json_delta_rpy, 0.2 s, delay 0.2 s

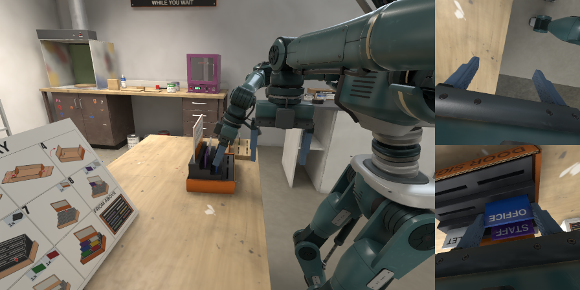R 502 8 103, 34 2 -94, -7 100 0, 79. L 341 217 206, -1 0 -100, -100 2 1, 94. Base. Camera 416 673 399, 12 -93 -36, -99 -14 2

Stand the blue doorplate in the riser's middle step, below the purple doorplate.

{"right": {"grip": 0.63}}
